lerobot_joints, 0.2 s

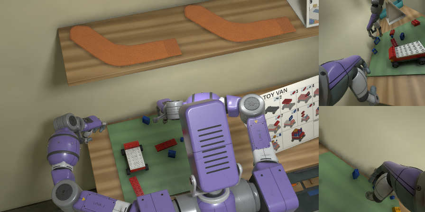R joints 127 18 -104 91 56 -68 82, 609 13 881, 2 0 -100, 100 3 2, 27, tips 15 26 124, 23 68 126, 6 68 125, -10 40 66. L joints 106 59 -70 73 109 -69 -52, 587 314 891, 0 0 -100, -50 86 0, 25, tips 16 -19 107, 16 -75 108, 6 -43 74, -10 -40 66. Torso joints 348. Base. Camera -371 313 2361, 57 -16 -81, -28 -96 0
{"right_j1.pos": 127.1, "right_j2.pos": 18.2, "right_j3.pos": -103.6, "right_j4.pos": 91.0, "right_j5.pos": 56.0, "right_j6.pos": -68.4, "right_j7.pos": 81.9, "right_grip.pos": 28, "right_thumb_x.pos": 14.6, "right_thumb_y.pos": 25.8, "right_thumb_z.pos": 124.0, "right_index_x.pos": 23.3, "right_index_y.pos": 67.7, "right_index_z.pos": 125.6, "right_middle_x.pos": 6.0, "right_middle_y.pos": 67.8, "right_middle_z.pos": 125.2, "right_ring_x.pos": -9.9, "right_ring_y.pos": 40.2, "right_ring_z.pos": 65.9, "left_j1.pos": 106.3, "left_j2.pos": 59.0, "left_j3.pos": -69.8, "left_j4.pos": 73.2, "left_j5.pos": 108.9, "left_j6.pos": -69.3, "left_j7.pos": -51.8, "left_grip.pos": 26, "left_thumb_x.pos": 15.9, "left_thumb_y.pos": -19.0, "left_thumb_z.pos": 106.9, "left_index_x.pos": 16.3, "left_index_y.pos": -74.6, "left_index_z.pos": 107.7, "left_middle_x.pos": 6.2, "left_middle_y.pos": -43.5, "left_middle_z.pos": 74.2, "left_ring_x.pos": -9.8, "left_ring_y.pos": -40.1, "left_ring_z.pos": 65.9, "t1.pos": 347.8, "forward.pos": 0.0, "left.pos": 0.0, "turn_left.pos": 0.0}

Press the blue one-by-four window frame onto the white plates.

{"right_j1.pos": 126.6, "right_j2.pos": 17.6, "right_j3.pos": -103.5, "right_j4.pos": 89.1, "right_j5.pos": 55.0, "right_j6.pos": -73.6, "right_j7.pos": 88.5, "right_grip.pos": 28, "right_thumb_x.pos": 14.7, "right_thumb_y.pos": 25.6, "right_thumb_z.pos": 124.0, "right_index_x.pos": 23.4, "right_index_y.pos": 67.1, "right_index_z.pos": 125.4, "right_middle_x.pos": 6.0, "right_middle_y.pos": 67.5, "right_middle_z.pos": 125.0, "right_ring_x.pos": -9.9, "right_ring_y.pos": 40.2, "right_ring_z.pos": 66.4, "left_j1.pos": 106.4, "left_j2.pos": 59.0, "left_j3.pos": -69.8, "left_j4.pos": 73.2, "left_j5.pos": 108.9, "left_j6.pos": -69.3, "left_j7.pos": -51.8, "left_grip.pos": 27, "left_thumb_x.pos": 15.9, "left_thumb_y.pos": -18.9, "left_thumb_z.pos": 106.9, "left_index_x.pos": 16.0, "left_index_y.pos": -74.5, "left_index_z.pos": 107.6, "left_middle_x.pos": 6.2, "left_middle_y.pos": -43.9, "left_middle_z.pos": 74.0, "left_ring_x.pos": -9.8, "left_ring_y.pos": -40.1, "left_ring_z.pos": 66.3, "t1.pos": 347.7, "forward.pos": 0.0, "left.pos": 0.0, "turn_left.pos": 0.0}
